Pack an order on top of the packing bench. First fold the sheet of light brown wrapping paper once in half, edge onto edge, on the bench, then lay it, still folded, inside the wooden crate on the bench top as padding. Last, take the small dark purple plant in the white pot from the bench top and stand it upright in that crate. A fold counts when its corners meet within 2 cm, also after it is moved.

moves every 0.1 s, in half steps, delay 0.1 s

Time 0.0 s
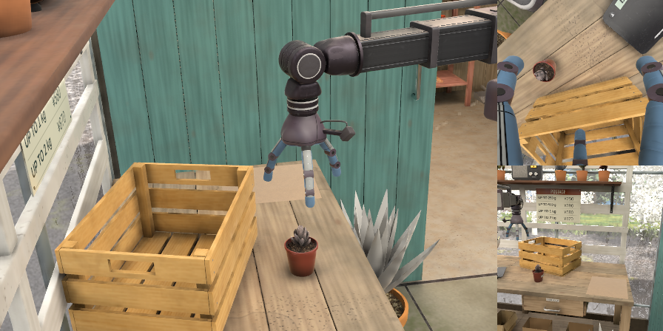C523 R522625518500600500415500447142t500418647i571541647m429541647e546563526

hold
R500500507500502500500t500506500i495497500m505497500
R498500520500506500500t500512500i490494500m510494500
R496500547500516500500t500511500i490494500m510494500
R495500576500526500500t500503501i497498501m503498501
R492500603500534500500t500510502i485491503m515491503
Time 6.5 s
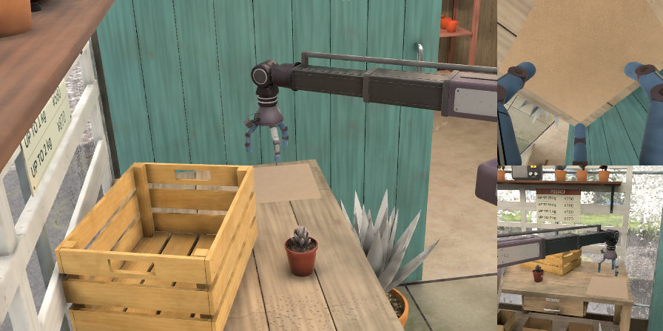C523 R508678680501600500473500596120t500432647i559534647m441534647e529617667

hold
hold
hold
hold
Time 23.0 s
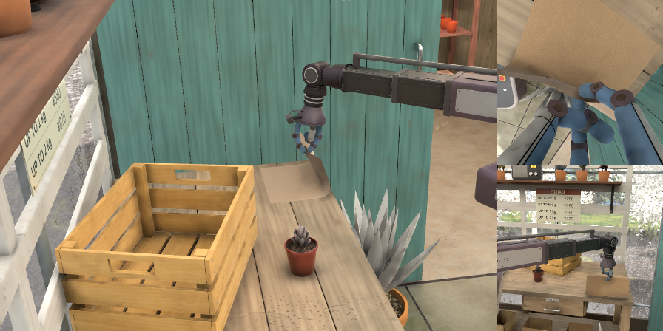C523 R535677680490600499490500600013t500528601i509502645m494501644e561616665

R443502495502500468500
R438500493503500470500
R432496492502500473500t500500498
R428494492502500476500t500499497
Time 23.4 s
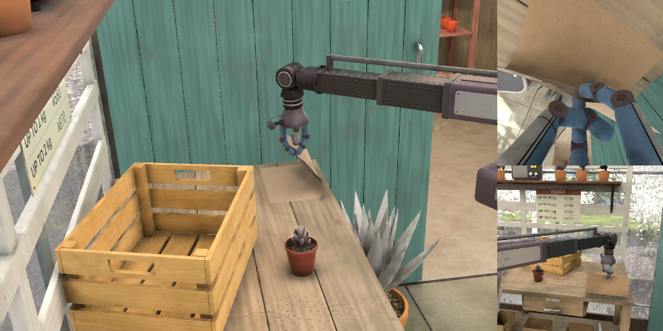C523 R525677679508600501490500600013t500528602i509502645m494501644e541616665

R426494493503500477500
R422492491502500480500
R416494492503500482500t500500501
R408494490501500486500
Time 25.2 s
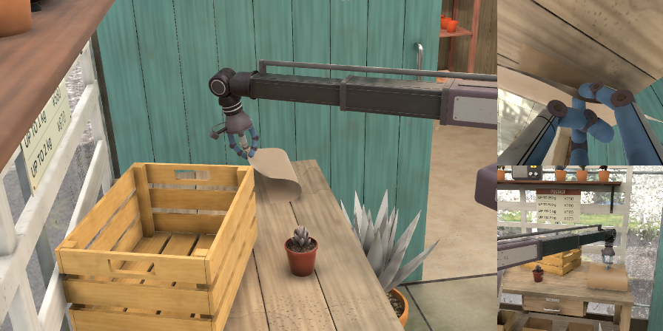C523 R491678675524597502490500600013t500528602i509502645m494501644e498618663

R500568500t500499498e504558500
R501572502e505560501
R501570502e504558500
R501566502e500558500
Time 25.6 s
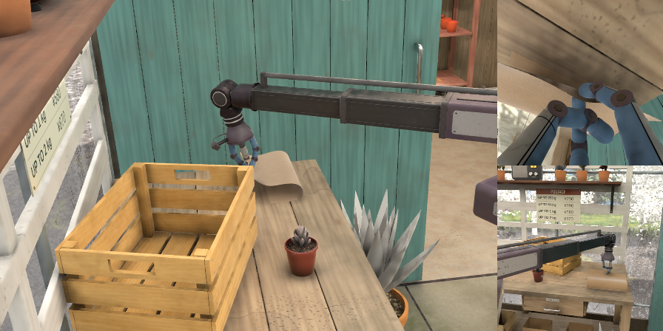C523 R491688675523597502490500600013t500527600i509502645m494501644e499628663

R500554500e495556499
R500536500t500500501e495538499
Rt500501501
Rt500501502
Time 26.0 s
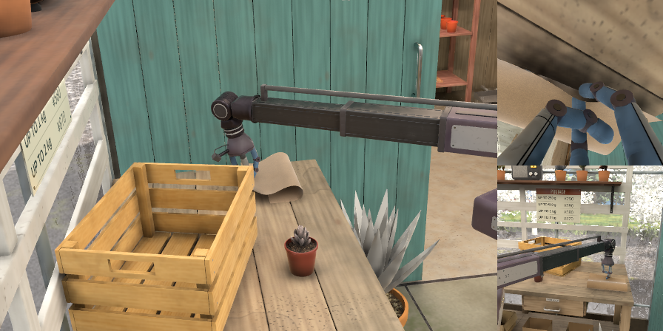C523 R491695675524597502490500600013t500528600i509502645m494501644e498635663

Rt500501502
Rt500500501
Rt500499498
hold
Ri506506499m492507501
hold
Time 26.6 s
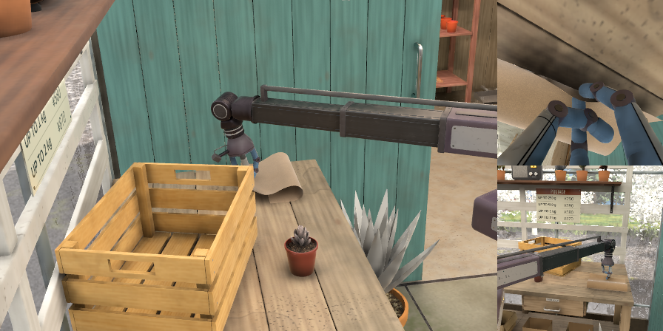C523 R491695675524597502490500600014t500527600i509503645m493502644e498635663

Ri507506500m491507502
Rt500500501i510507502m491506503
Rt500501501i511507502m493504502
Rt500501502i511507502
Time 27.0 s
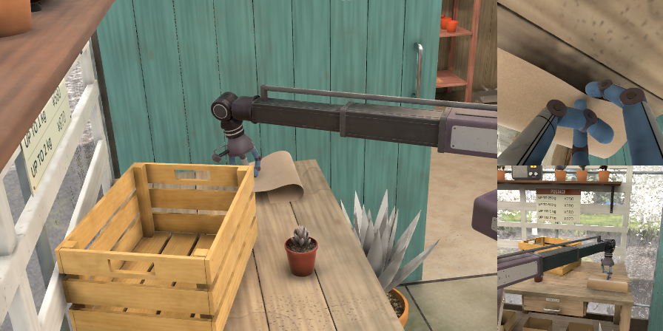C523 R491695675524597502490500600029t500528600i518510645m483510646e498635663

Ri511506501
Rt500500501i509505501
hold
hold
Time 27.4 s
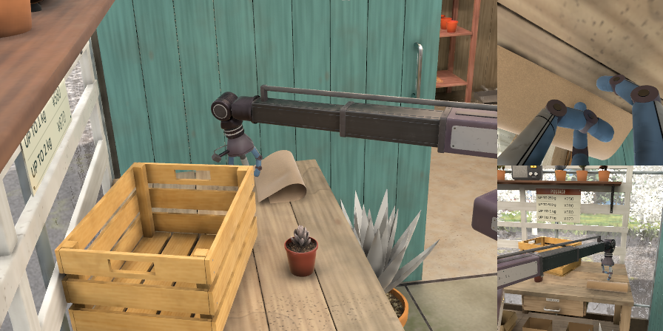C523 R491695675524597502490500600042t500528602i530517647m480512647e498635663

hold
hold
hold
hold
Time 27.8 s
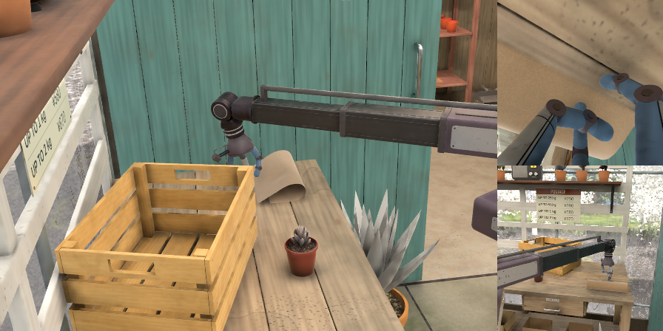C523 R491695675524597502490500600043t500528602i532518647m480512647e498635663

R500496500
R500484500e500484500
R500466500e499466498
R500446500e497452499
R500436500e497444499
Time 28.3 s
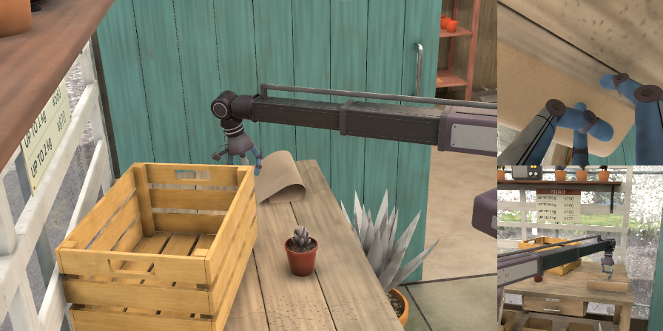C523 R491691675524597502490500600043t500528602i532518647m480512647e498631663

R500436500e497442499
R500446500e502446499
R500464500e502464499
hold
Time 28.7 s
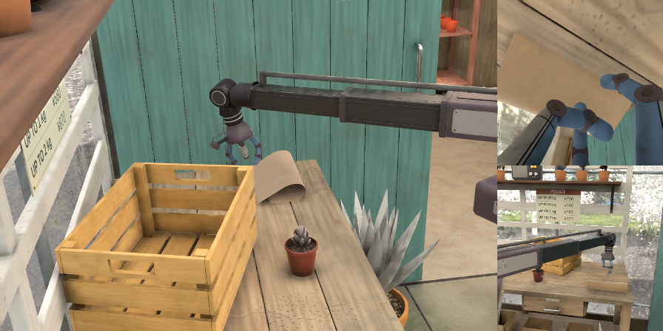C523 R491682675524597502490500600043t500528602i532518647m480512647e498622663

hold
hold
hold
Ri507504500m494504500
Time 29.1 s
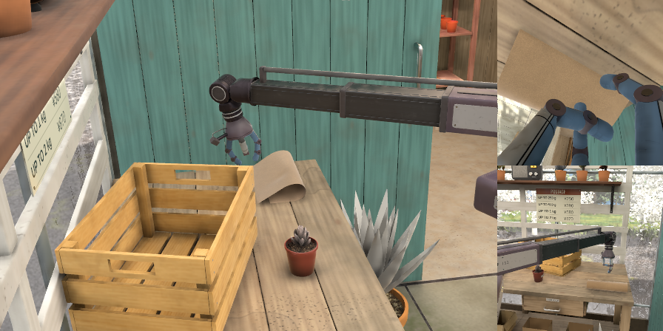C523 R491681675524597502490500600043t500528602i532518647m480512647e498621663

Ri516510501m489506501
Ri516510500m484509503
Ri517510499m483509502
Ri514508498m483509501
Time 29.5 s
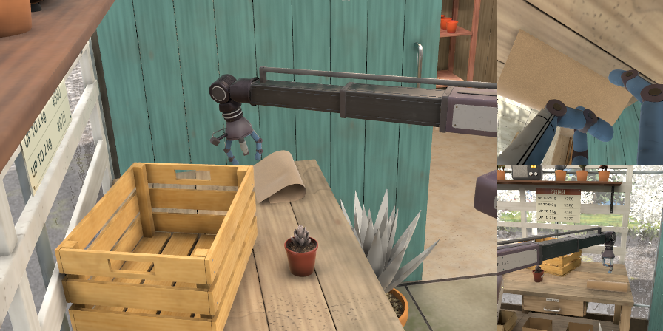C523 R491681675524597502490500600064t500528602i546527648m468519649e498621663

Ri510505499m485509500
Rm486509498
Rm487508497
hold
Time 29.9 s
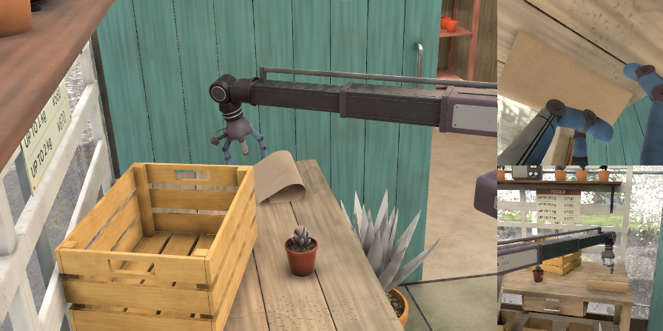C523 R491681675524597502490500600087t500528602i558533647m449529649e498621663

hold
R505500501500494500500
R513500502498484501500t500499497
R527502502496468505500m499500500
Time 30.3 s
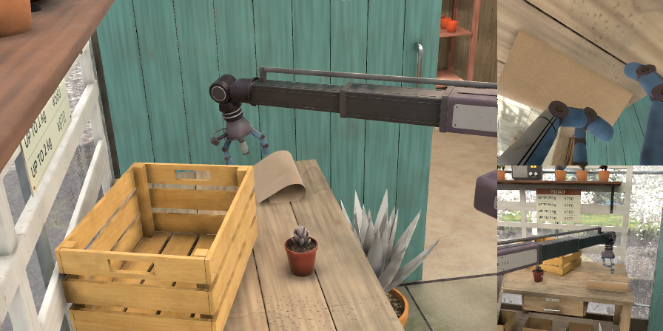C523 R491681675524597502489500599092t500528602i558533647m443533647e499621663

R540502504494454506500t500499497
R553504506492440507500
R560504506491430508500t500500499
R563504508491426508500
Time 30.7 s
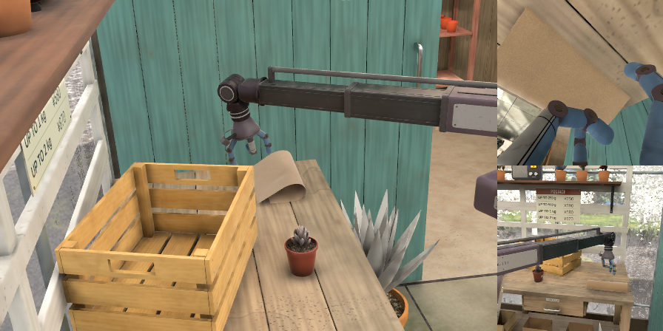C523 R497681676520598505463503593092t500527599i558533647m442533647e509621662

R563504508489424509500
R563504508491424508500t500500501
R563504508489424509500
R562502507491424508500t500500502
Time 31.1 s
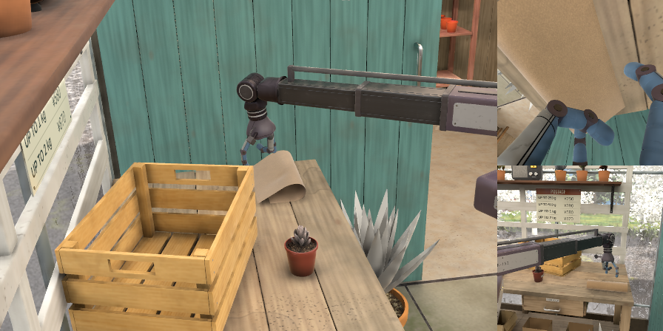C523 R508682677513599506427505568092t500527599i558533647m442533647e524621661

R563502508491424508500t500501502
R563502508491424508500t500501500
R563502508489426509500t500499497
R561502508491430508500
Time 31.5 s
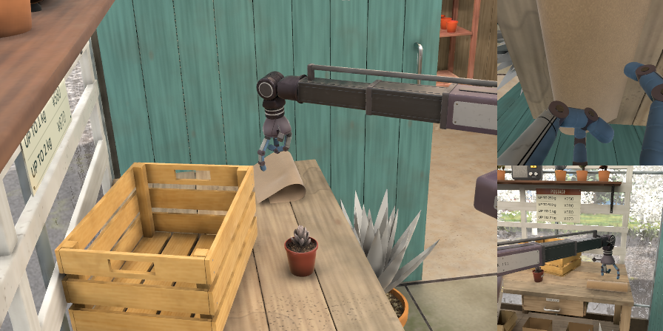C523 R518683679505600505405504531092t500528600i558533647m442533647e538621663

R554500507491436508500
R541500506494450506500
R528500504495466503500
R515500502498482501500
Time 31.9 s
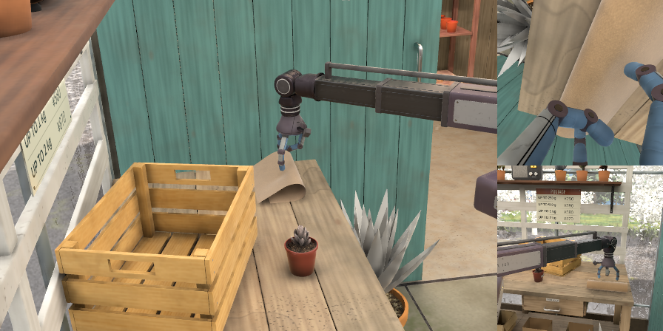C523 R527683680500600501400500495091t500527597i558533647m442533647e548621665

hold
Rt500501501
hold
R500500500500500500500t500501501
Rt500501502
R500504500
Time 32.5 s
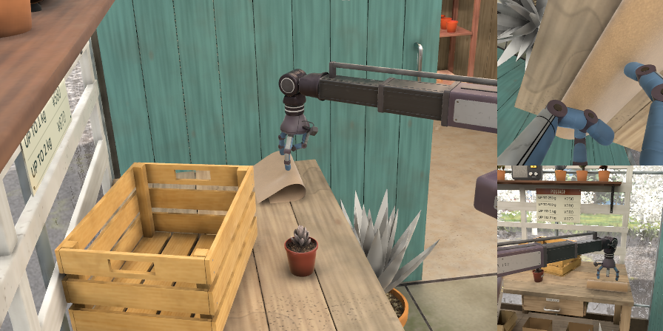C523 R528683680500600500400500491092t500528599i558533647m442533647e548621665

R500518500t500500501e500518500
R500532500t500499498e500532500
R500542500t500499497e500542500
R500538500e500538500
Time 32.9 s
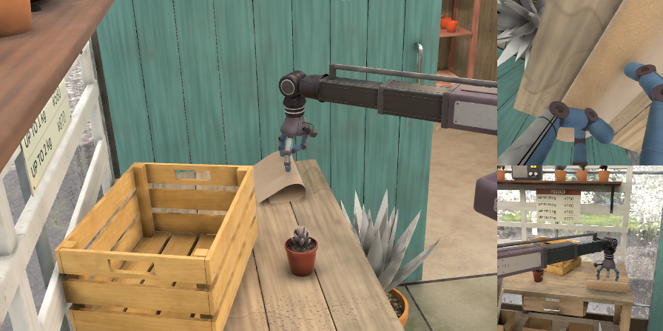C523 R528686680500600500400500491092t500527599i558533647m442533647e548625665

hold
hold
hold
Rt500500501
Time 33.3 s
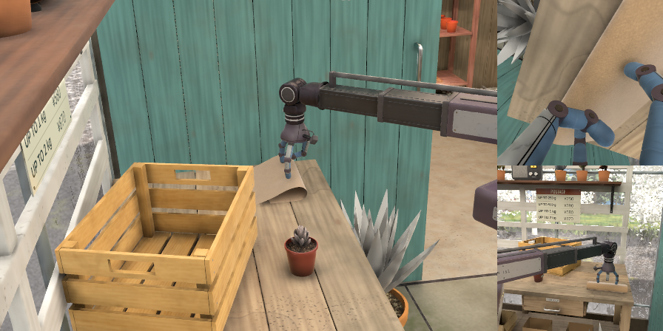C523 R528690680500600500400500491092t500527598i558533647m442533647e548628665

hold
R507500500t500500501
R515500502t500500501
R533500504500498500500t500501502
R547500504
R551500504500496500500t500500501
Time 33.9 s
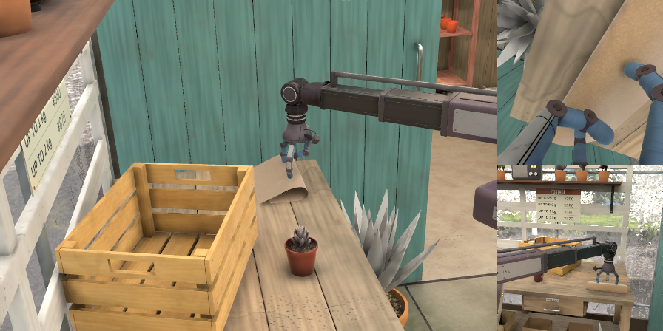C523 R531690680500600500400500491092t500528600i558533647m442533647e552628665

R544500504t500499498
R527500502t500499497
R514500501
R505500501
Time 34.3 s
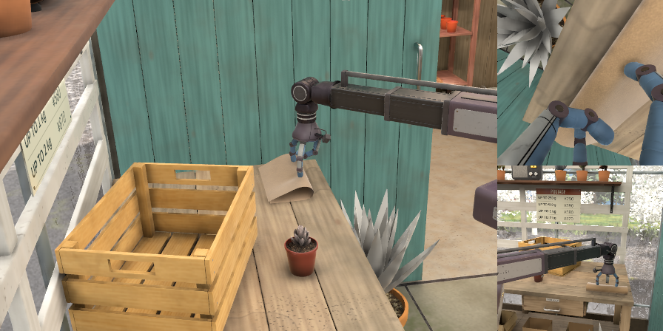C523 R537690681500600500401500489092t500527598i558533647m442533647e558628665

hold
hold
Rt500500501
hold
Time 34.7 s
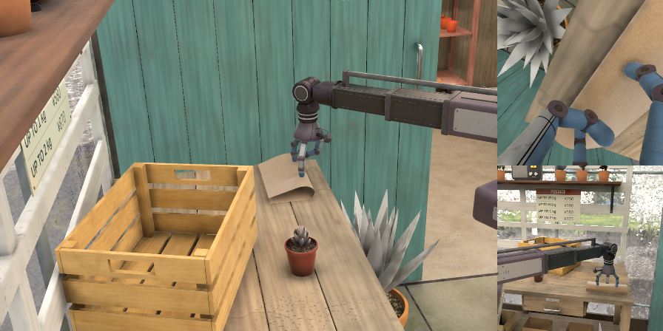C523 R538690681500600500401500489092t500527597i558533647m442533647e558628666

Rt500500501
R500504500t500500501
R500514500t500501502e498516501
R500532500t500501502e498532501
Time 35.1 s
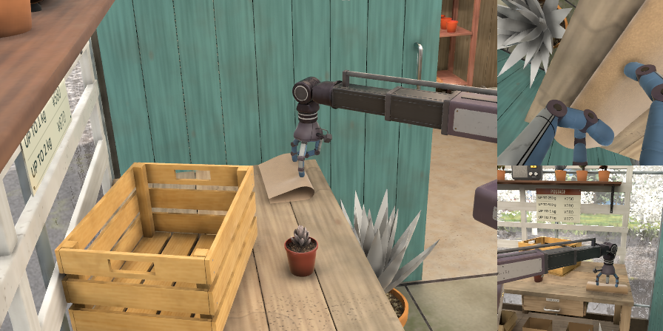C523 R538690681500600500401500489092t500527599i558533647m442533647e558629666

R500550500e498546501
R500558500t500499498e498556501
R500554500t500499497e498554501
R500538500e498538501
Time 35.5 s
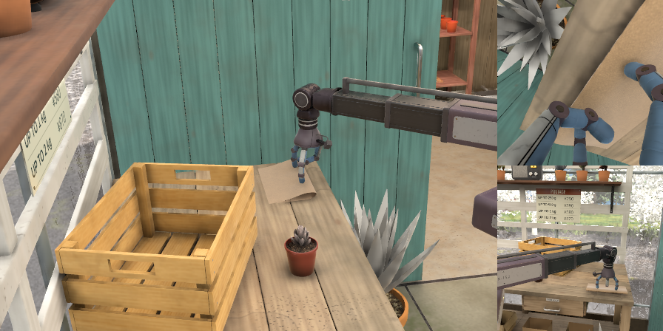C523 R538697681500600500401500489092t500527599i558533647m442533647e558637666

R500518500
hold
hold
Rt500500501
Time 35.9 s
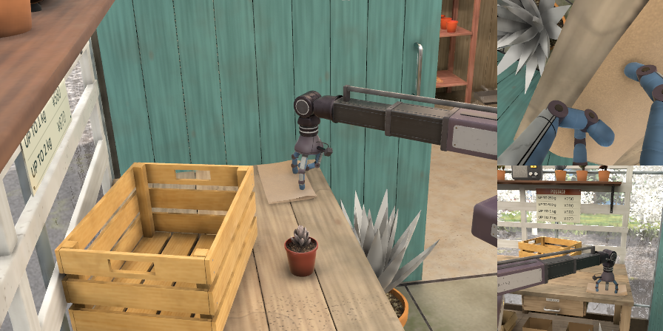C523 R538701681499600500401499489092t500527597i558534646m442533646e559639666

hold
R505500501t500500501
R515500502t500500501
R535500504t500501502
R560500506500500496500
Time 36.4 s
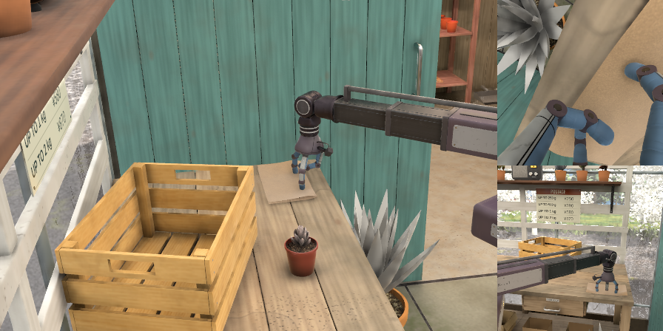C523 R539701681499600500401499489093t500527599i558535646m442535646e560639666

R579500506
R587500508t500499498
R579502506500502496500t500499497
R561502505
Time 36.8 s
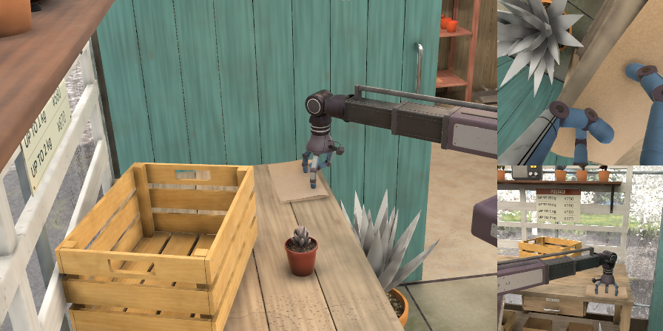C523 R551701682499600500401499489093t500527599i558535646m442535646e572639666

R537502503
R521500504
Ri500497501
Rt500500501
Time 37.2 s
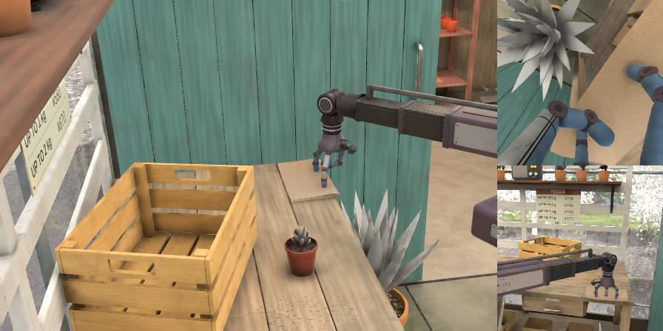C523 R557701682500600500401500490094t500527597i558536646m442537646e576639666

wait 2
Rt500500502
R502490499t500501502e497488499
R503472501t500501502e497472499
R500454500e497454499
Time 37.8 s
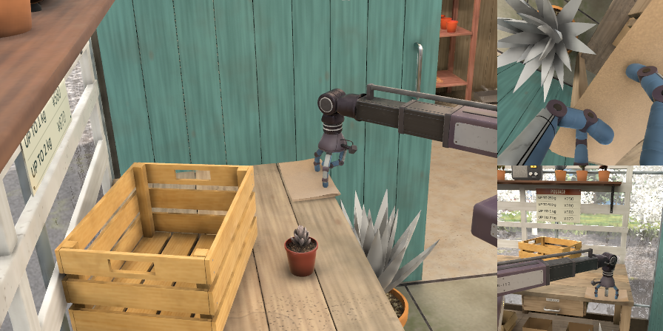C523 R557700682500600500400500490093t500528600i558535647m442535646e576638666

R500446500t500499498e498448501
R500454500t500499497e498454501
hold
hold
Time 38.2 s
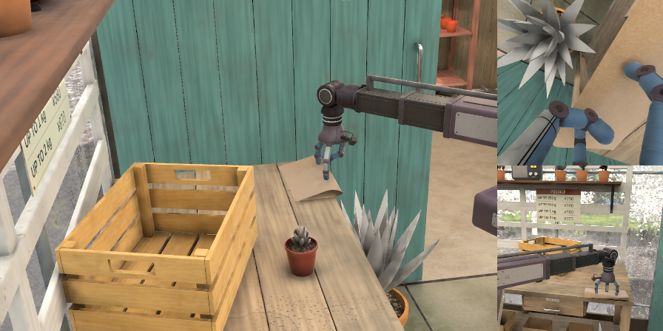C523 R557692682501600500401501490092t500527598i558534647m442533647e576630666

hold
hold
hold
Rt500500501i486491501m516491501
Ri485491501
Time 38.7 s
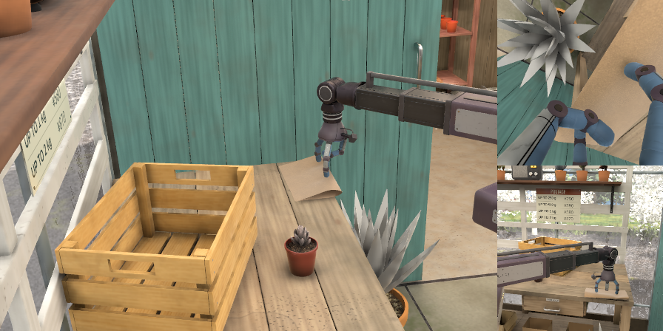C523 R557692682501600500401501490091t500527598i558534647m442533647e576630666

Rt500500501i486492500m514492500
Rt500501502i491495499m508495499
hold
Rt500501502
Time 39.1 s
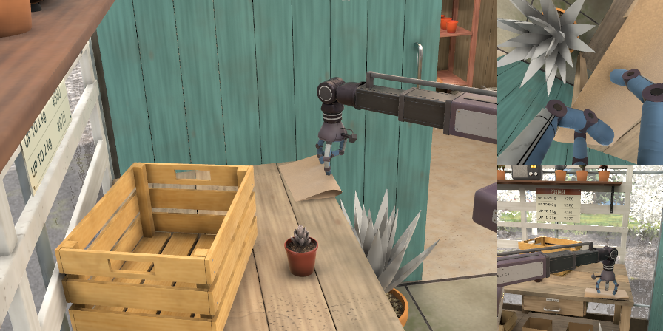C523 R557692682501600500401501490066t500528600i541524647m459523647e576630666

R500500500t500500502
Rt500500502
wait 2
R498500501497506502500
R498500501494512506500
R497498499487526510500
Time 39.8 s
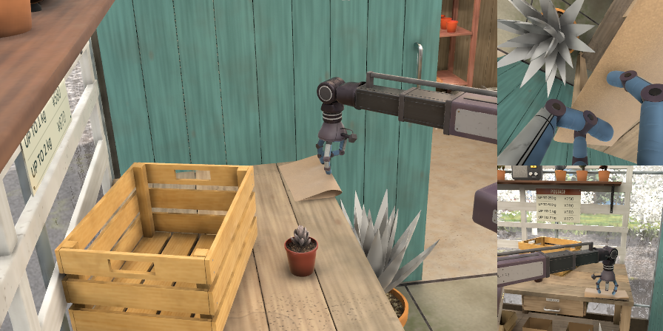C523 R557692682500600498400500493064t500528602i540523647m460522646e576630667

R499496498483538515500
R496494498476552519500
R497490499474558523500
R497486499472562524500
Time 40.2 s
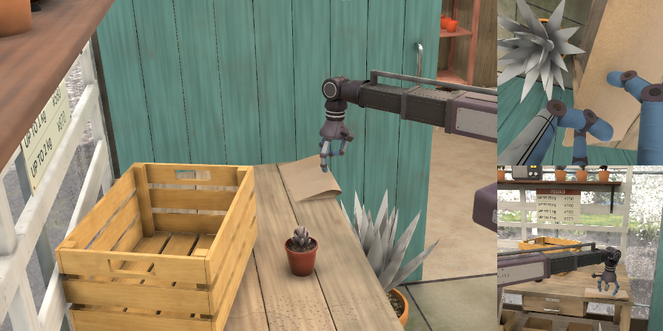C523 R556691682489599489402491519064t500528602i540523647m460522646e581630671

R499482498472562524500
R498478497472564524500
R498474497472564524500
R497472495472564524500
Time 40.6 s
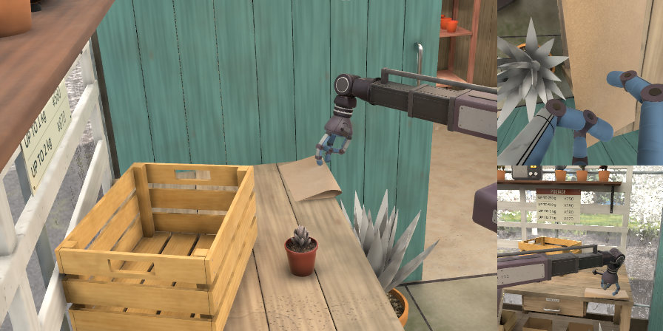C523 R555688681470593481417484554064t500528602i539523647m460522646e591630674

R498470497472562524500
R497468495472562524500
R497466495472562524500
R497464495472562524500
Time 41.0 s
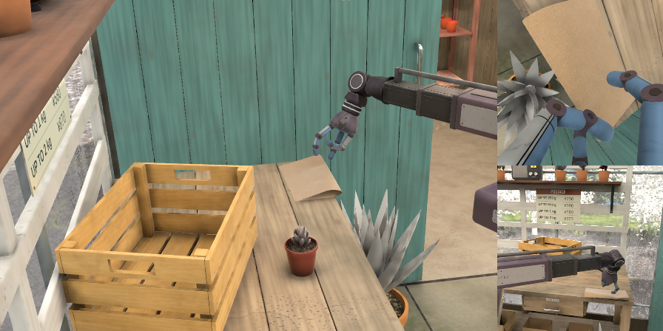C523 R554682680451585481444486582064t500528602i539523647m460522646e601630673

R497464495472562524500
R497464495472560524500
R497466495476554522500
R498474497483542518500
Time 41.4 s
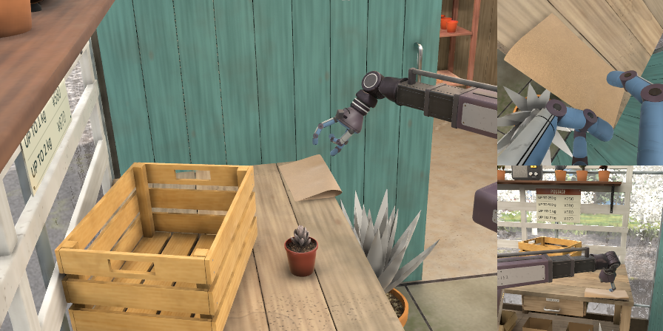C523 R553675680433574489480496598064t500528602i539523647m460522646e609630667

R498482497488530512500
R499490498492516507500
hold
hold
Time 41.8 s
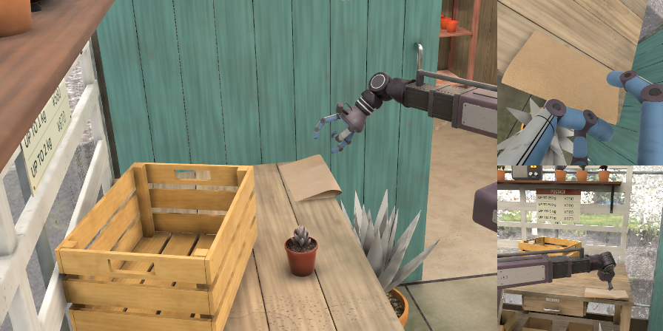C523 R553674679430571493490500600064t500528602i539523647m460522646e612630664

hold
hold
R500510500e502510499
R500524500e502524499
R500544500e500542500
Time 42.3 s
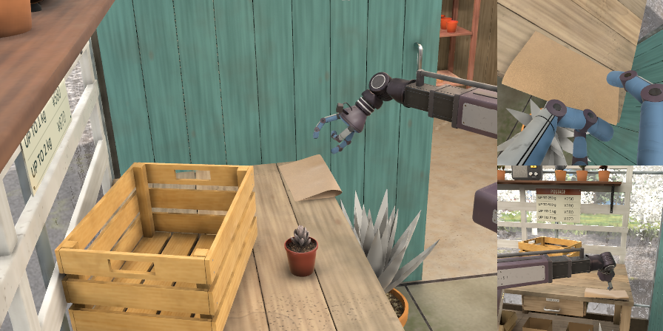C523 R553675679430571493490500600064t500528602i539523647m460522646e612631664

R500560500e497552499
R500572500e495558499
R500572500e495558499
R500568500e497558499
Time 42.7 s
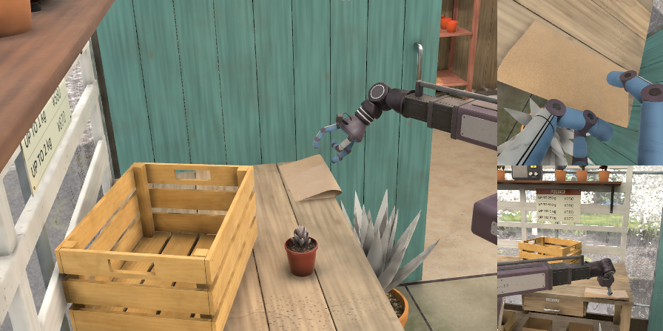C523 R553686679431572493490500600064t500528602i539523647m460522646e611640664

R501566502e500558500
R500566500e500558500
R500558500e502558499
R500544500e506552499
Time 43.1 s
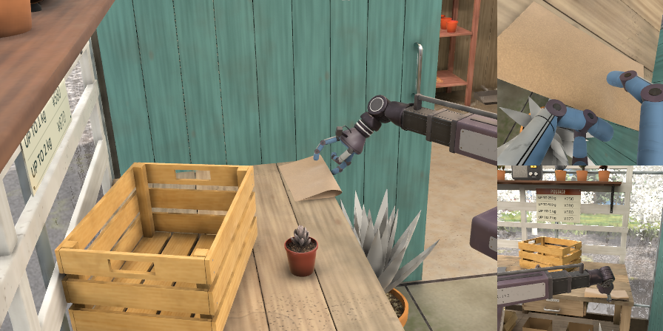C523 R553695679431572493490500600064t500528602i539523647m460522646e611650664

hold
hold
hold
R500500500
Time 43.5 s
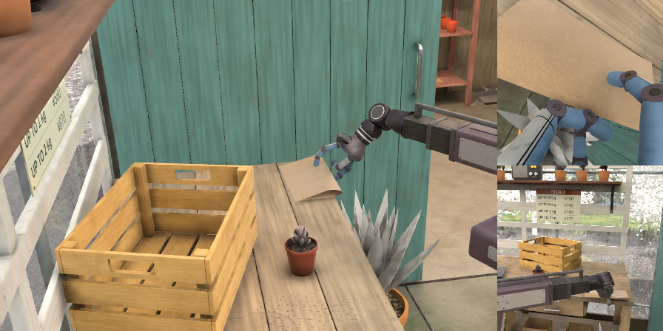C523 R553698680430571493490500600064t500528602i539523647m460522646e612654664

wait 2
Ri488493500m511494500
Ri493496503m507497503
Ri492495502m508496502
Ri490494500m509495501
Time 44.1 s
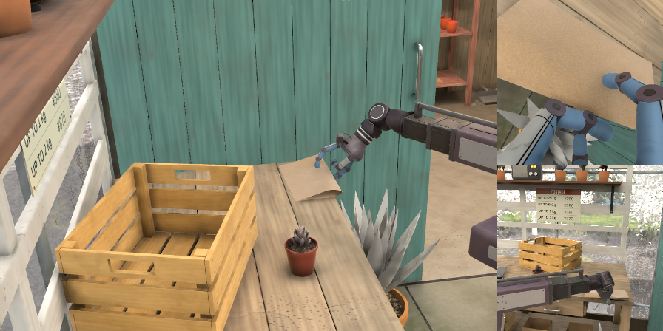C523 R553698680430571493490500600054t500528602i533519648m467519648e612654664

Ri488493499m511493499
Ri488493498m511493499
Ri489493498m511493498
Ri489494497m511494497
